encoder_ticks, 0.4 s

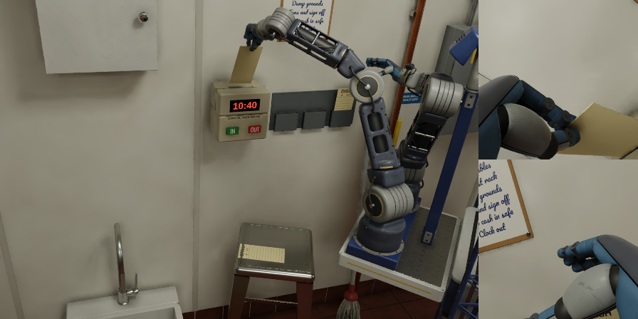R joints 70 -33 -10 141 96 66 -46, 424 -307 1446, 91 35 -21, 40 -84 37, 81, tips 13 -10 103, 18 89 104, 3 90 105, -11 90 102. L joints -33 22 -52 54 63 62 -51, 777 4 1535, 42 -22 -88, -70 53 -47, 0, tips 12 -29 104, 20 -37 104, 5 -39 103, -9 -36 47. Torso joints 638. Camera 59 1446 1963, 40 -78 -48, -87 -48 6
2842,1672,1935,3650,3145,2796,1519,81,13,-10,103,18,89,104,3,90,105,-11,90,102,1670,2297,1454,2660,2761,2756,1473,0,12,-29,104,20,-37,104,5,-39,103,-9,-36,47,638

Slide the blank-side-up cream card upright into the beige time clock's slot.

2842,1672,1935,3649,3145,2796,1520,81,13,-10,103,18,89,104,3,90,105,-11,90,102,1672,2334,1439,2627,2791,2755,1485,0,13,-40,100,19,-36,103,5,-35,101,-9,-35,47,637
